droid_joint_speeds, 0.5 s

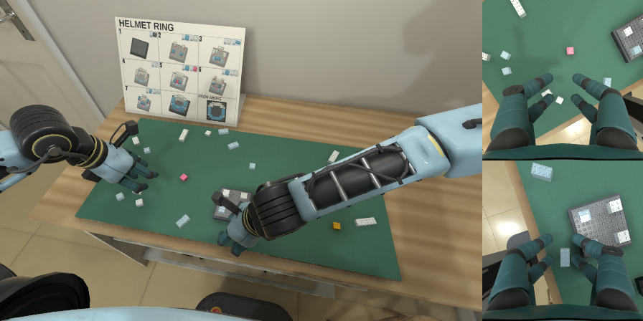R joints 102 13 -120 126 63 -45 141, 296 62 839, 12 36 -93, 95 -30 0, 27, tips 19 -22 131, 19 22 131, -19 22 131, -19 -21 131. L joints -42 71 38 141 -105 75 -84, 367 296 909, 32 -20 -93, -53 -85 0, 27, tips 19 22 131, 19 -21 131, -19 -21 131, -19 21 131. Torso joints 662. Base. Head 10 53. Camera 125 15 1353, 59 10 -80, 17 -98 0

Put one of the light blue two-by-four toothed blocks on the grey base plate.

[-0.03, -0.04, 0.00, 0.02, -0.07, -0.03, 0.09, 0.76, 0.000, 0.000, 0.000, 0.000, 0.000, 0.000, 0.000, 0.000, 0.000, 0.000, 0.000, 0.000, 0.00, 0.00, -0.01, 0.00, -0.01, -0.01, 0.00, 0.76, 0.000, 0.000, 0.000, 0.000, 0.000, 0.000, 0.000, 0.000, 0.000, 0.000, 0.000, 0.000, 0.003, 0.000, 0.000, 0.000, 0.00, 0.00]
